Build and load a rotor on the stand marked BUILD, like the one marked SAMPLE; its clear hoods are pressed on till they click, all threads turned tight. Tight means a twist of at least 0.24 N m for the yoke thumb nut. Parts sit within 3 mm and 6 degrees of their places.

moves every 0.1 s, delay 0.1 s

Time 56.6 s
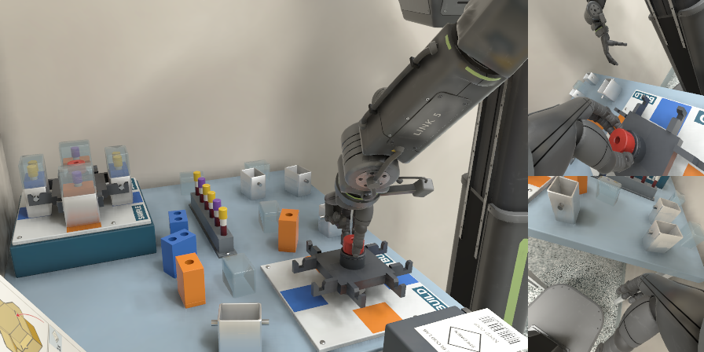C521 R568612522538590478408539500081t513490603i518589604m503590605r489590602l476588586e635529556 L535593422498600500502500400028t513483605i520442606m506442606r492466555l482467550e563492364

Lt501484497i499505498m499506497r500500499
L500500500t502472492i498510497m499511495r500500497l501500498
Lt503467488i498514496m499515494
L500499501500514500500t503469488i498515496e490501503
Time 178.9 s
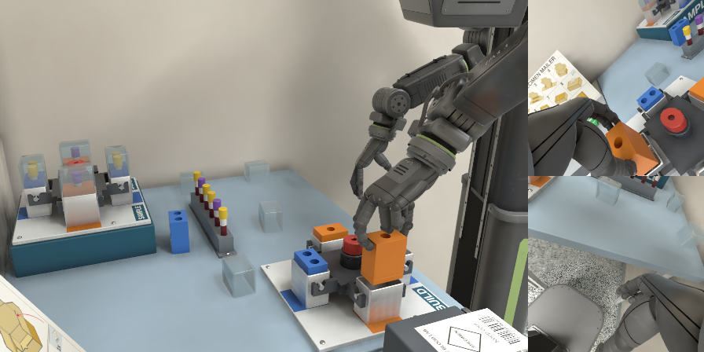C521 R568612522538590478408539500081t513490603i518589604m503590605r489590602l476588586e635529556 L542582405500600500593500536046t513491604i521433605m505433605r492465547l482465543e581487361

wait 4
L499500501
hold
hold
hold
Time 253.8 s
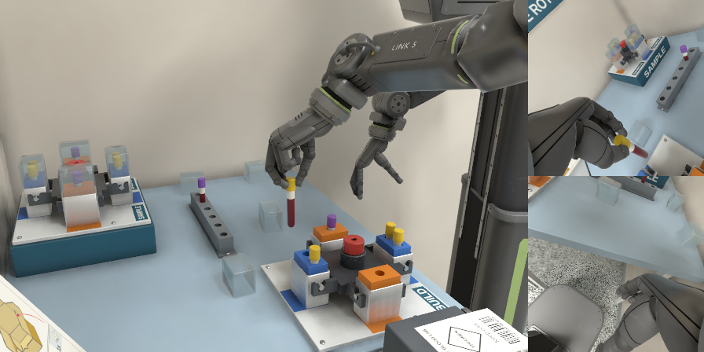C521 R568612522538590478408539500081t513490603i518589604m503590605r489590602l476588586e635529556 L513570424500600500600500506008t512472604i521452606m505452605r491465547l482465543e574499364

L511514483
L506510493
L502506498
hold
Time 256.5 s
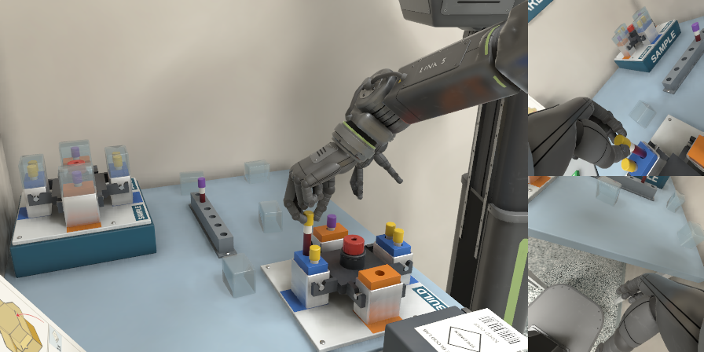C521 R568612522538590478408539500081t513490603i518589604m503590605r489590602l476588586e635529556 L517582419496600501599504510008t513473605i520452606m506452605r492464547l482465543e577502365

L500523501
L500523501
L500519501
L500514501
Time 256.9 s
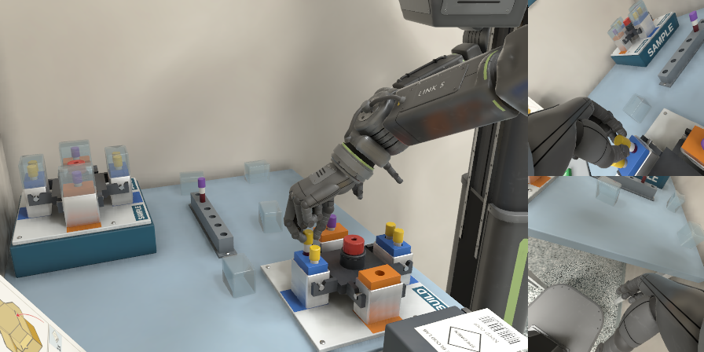C521 R568612522538590478408539500081t513490603i518589604m503590605r489590602l476588586e635529556 L517589419496600501599504510008t513473605i520452606m506452605r492464547l482465543e578508367

hold
L500503500
hold
hold
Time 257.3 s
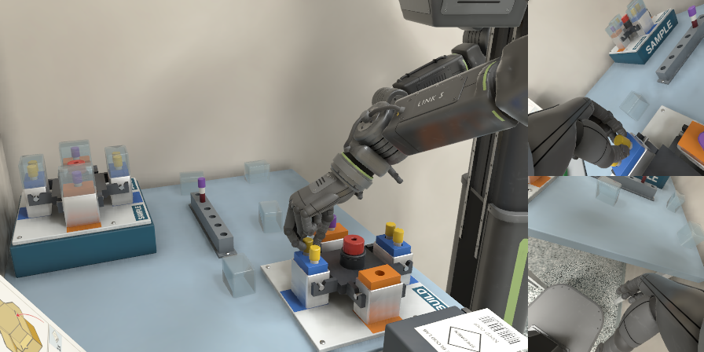C521 R568612522538590478408539500081t513490603i518589604m503590605r489590602l476588586e635529556 L517591419496600501599504510008t513473605i520452606m506452605r492464547l482465543e578509367

hold
L500500501t502488496i499508497m499505497
L500499501t501496499i500503499m500502499
Lt500501500i500499500m500499500
L499496501t500501500i499498500m501498500
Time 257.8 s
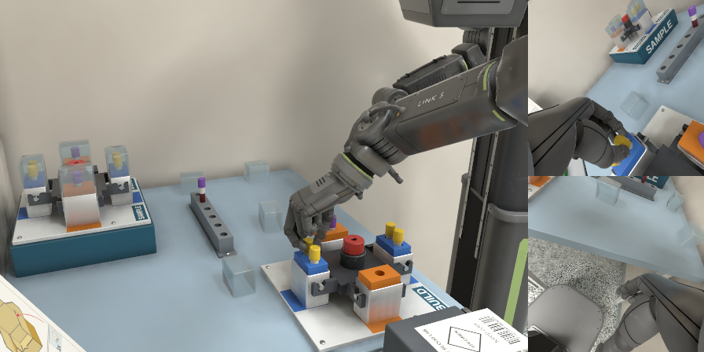C521 R568612522538590478408539500081t513490603i518589604m503590605r489590602l476588586e635529556 L517591419496600501599504510009t513473605i521452606m505452605r492464547l482465543e578509367

L498487503500501500500t500502500i499498500m500498500
L494477509500503500500t500502500i499498500m500498500
L485475524500506500500t500505500i500493500m500494500r500501501l500501501
L474480540500509499500t500509500i500488500m500489500e481523513
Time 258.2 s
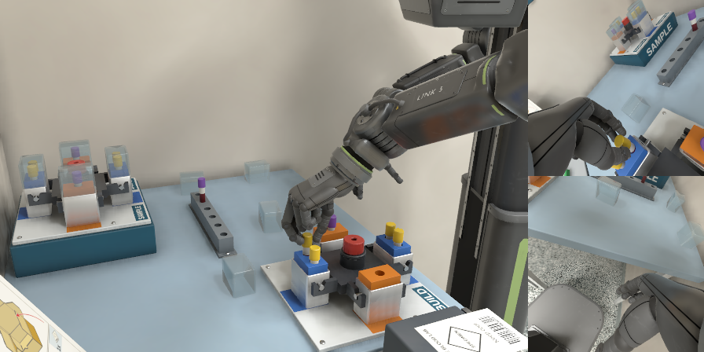C521 R568612522538590478408539500081t513490603i518589604m503590605r489590602l476588586e635529556 L516587420496600501600504509015t512476605i520449606m506449605r492464547l482465543e577507367

L466488552500510499500t500507500i500490500r500502505l500501503e474539523
L462494558499511499500t500504500i500495499r500501504e468545531
L461498560499511499500l501501505
L461499560500512499500r500500502
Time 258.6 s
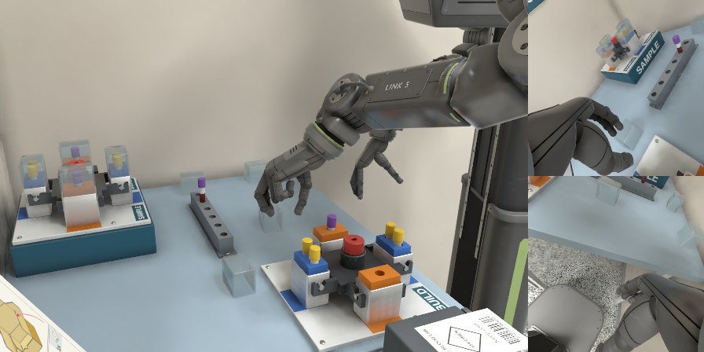C521 R568612522538590478408539500081t513490603i518589604m503590605r489590602l476588586e635529556 L505583436497600500600503498032t512483605i520439605m506438605r492466551l482466546e568521376

L461499560500512500500l500500502
L461499560500512500500t500499500r500500502l500500502
L461499560500511500500
L461499560500511500500r500500502e456517548
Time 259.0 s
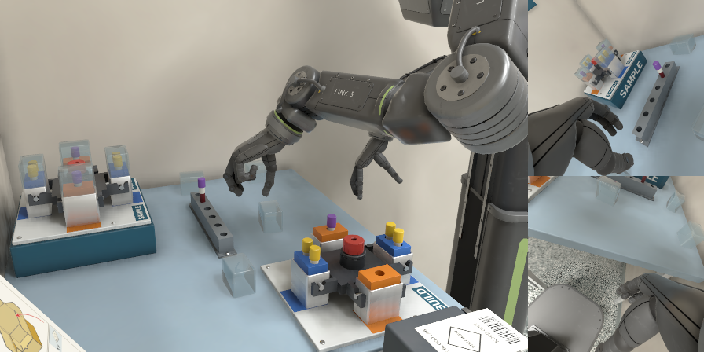C521 R568612522538590478408539500081t513490603i518589604m503590605r489590602l476588586e635529556 L492583456498600500599502484032t512483605i520438605m506438605r492466553l482467549e554532391

L461499560500511500500
L462499560500512500500
L462500559500512499500r500500501
L464502556500511499500
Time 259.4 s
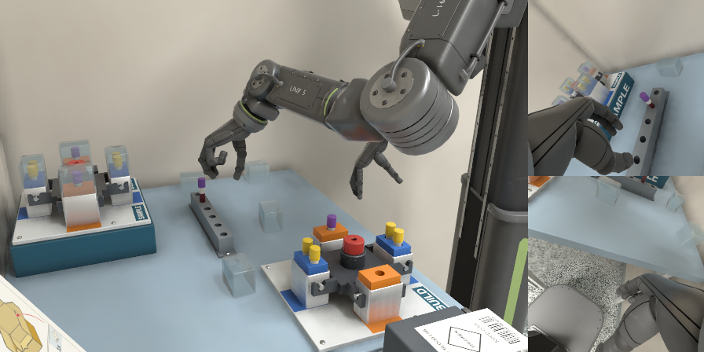C521 R568612522538590478408539500081t513490603i518589604m503590605r489590602l476588586e635529556 L479583476499600500596501471032t512483605i520438605m506438605r492466555l482467550e540535407

L469507547500509500500
L477511536500507500500
L486512522500505501500
L493511511
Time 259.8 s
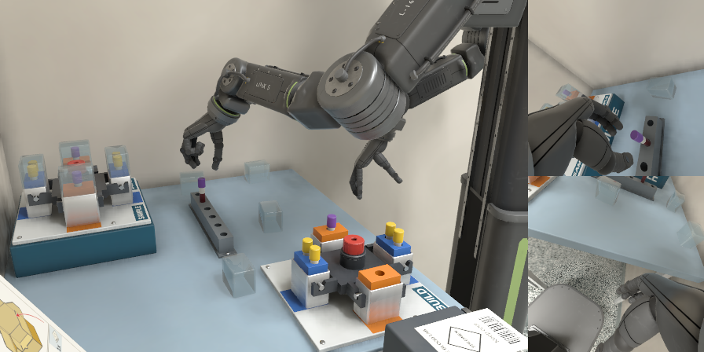C521 R568612522538590478408539500081t513490603i518589604m503590605r489590602l476588586e635529556 L468585491500600499592499461032t512483605i520438605m506438605r492466555l482467550e532535421

L498508504
hold
hold
hold
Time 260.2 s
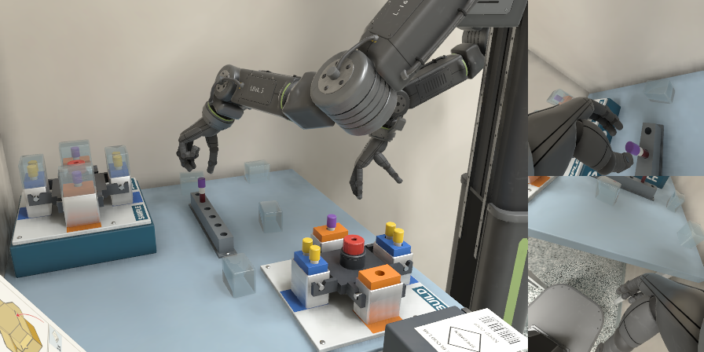C521 R568612522538590478408539500081t513490603i518589604m503590605r489590602l476588586e635529556 L467588493500600499591500460032t512483605i520438605m506438605r492466555l482467550e532535423

hold
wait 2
L502499498
hold
hold
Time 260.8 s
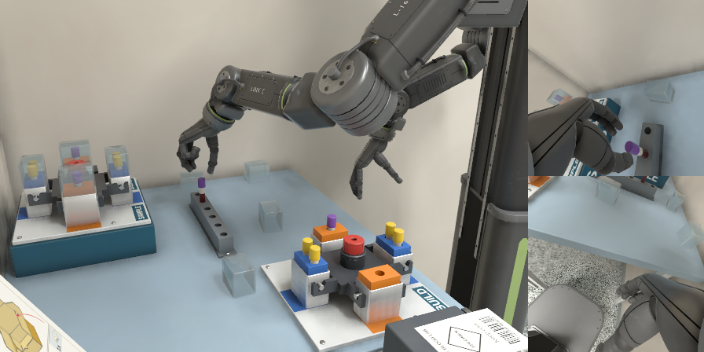C521 R568612522538590478408539500081t513490603i518589604m503590605r489590602l476588586e635529556 L467588493500600499592500460032t512483605i520438605m506438605r492466555l482467550e532535422

hold
hold
Le503503502
L501499500500501500500e513512509
Le522520517
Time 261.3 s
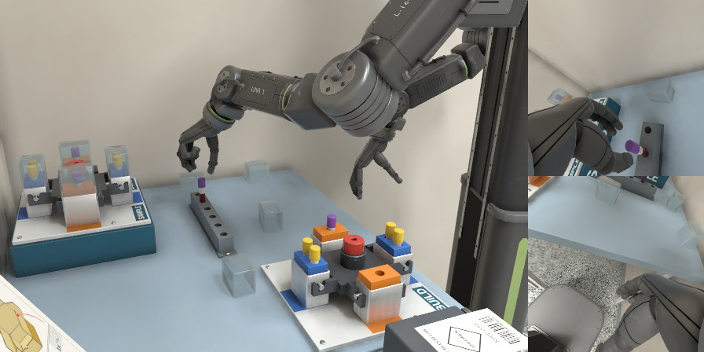C521 R568612522538590478408539500081t513490603i518589604m503590605r489590602l476588586e635529556 L467588493500600499591500459032t512483605i520438605m506438605r492466555l482467550e533536423

Le529524524
L501500499e531524529
Le531521533
L501501499500499500500e528517532
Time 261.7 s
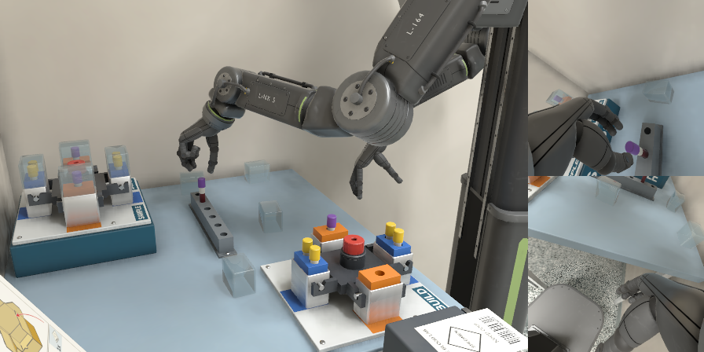C521 R568612522538590478408539500081t513490603i518589604m503590605r489590602l476588586e635529556 L467588493500600500591500459032t512483605i520438605m506438605r492466555l482467550e543544432

Le519511523
hold
hold
hold
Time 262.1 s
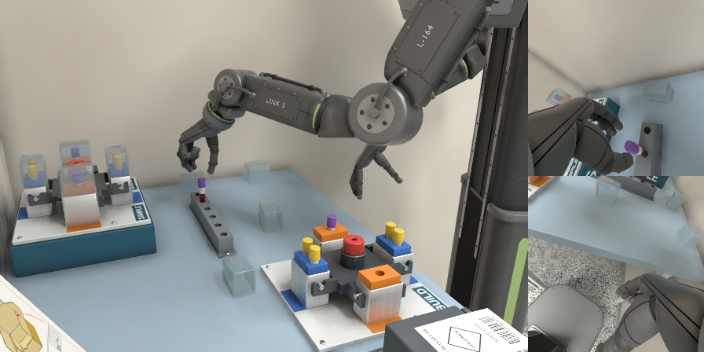C521 R568612522538590478408539500081t513490603i518589604m503590605r489590602l476588586e635529556 L467588493500600500591500459032t512483605i520438605m506438605r492466555l482467550e548547437

hold
L500505499500501500500t500498500i500502500m500502500e497498496
L499511500t500495499i500501500m500502499e494496493
L499515500t500499500i500501500m500502500e494497493
L500516499i500501500e497498497
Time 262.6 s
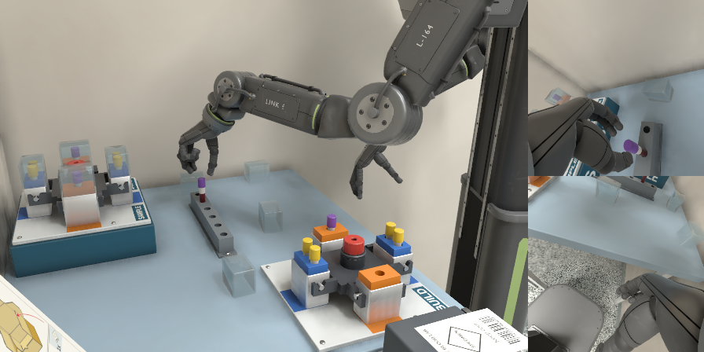C521 R568612522538590478408539500081t513490603i518589604m503590605r489590602l476588586e635529556 L467590493500600500591500459028t512480604i520440605m506440605r492466555l482467550e546546436

L501513499t500501500
L501509499
L501505500
hold
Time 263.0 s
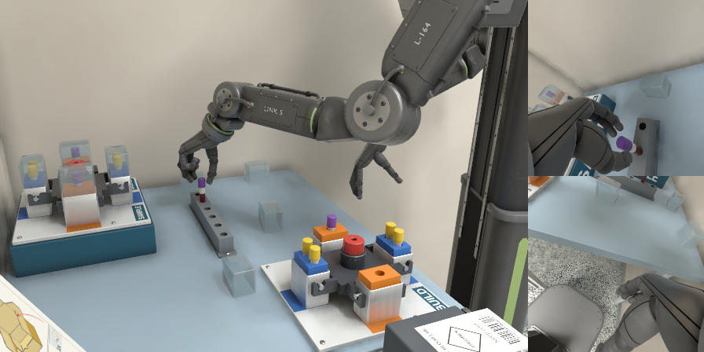C521 R568612522538590478408539500081t513490603i518589604m503590605r489590602l476588586e635529556 L467594493500600500591500459028t512481604i520440605m506440605r492466555l482467550e546546436

hold
hold
Lt500498500i500502500m500503500
Lt500495500i500504500m500505500
Li500504500m500505500
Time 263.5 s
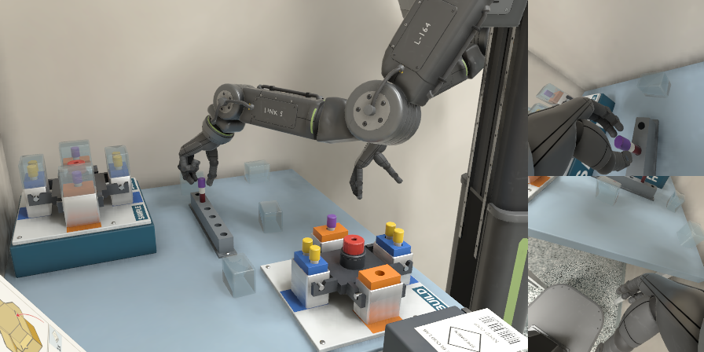C521 R568612522538590478408539500081t513490603i518589604m503590605r489590602l476588586e635529556 L467595493500600500591500459024t512479604i520442605m506443605r492466555l482467550e546546436

Lt500496500i500504500m500505500
Lt500496500i500504500m500505500
Lt500496500i500504500m500505500
Lt500496500i500504500m500505500
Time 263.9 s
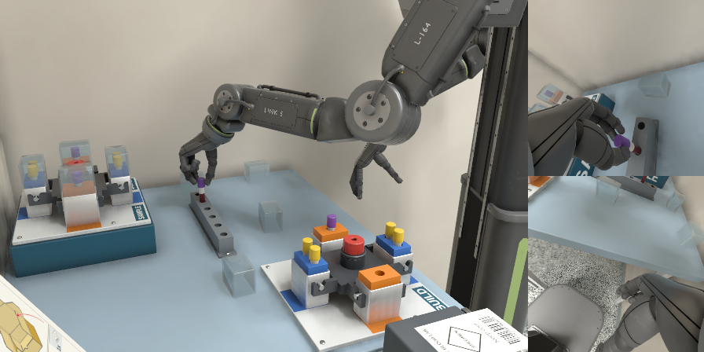C521 R568612522538590478408539500081t513490603i518589604m503590605r489590602l476588586e635529556 L467595493500600500591500459013t513474604i520447605m506449606r492466555l482467550e546546436

Lt500501500i500504500m500501500
Lt500501500i500504500
Li500505500
Lt500498499i500502500m500502499
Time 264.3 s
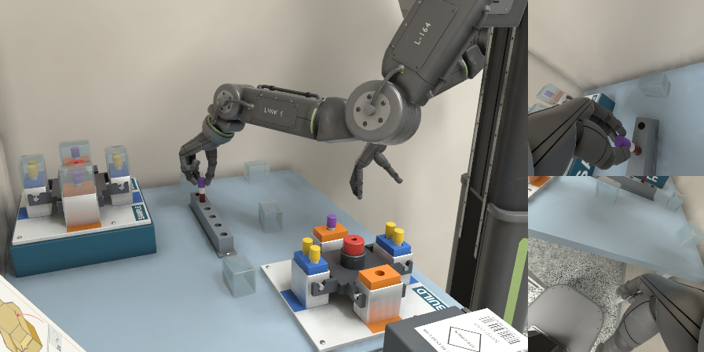C521 R568612522538590478408539500081t513490603i518589604m503590605r489590602l476588586e635529556 L467595493500600500591500459012t512475605i520451606m506450606r492466555l482467550e546546436

Lt501492498i499501499m500504498r500500499
Lt501489497i499502498m499505498r500500497l500500498
Lt501491498m499504499
L501497499t501491498i499504499l501500498
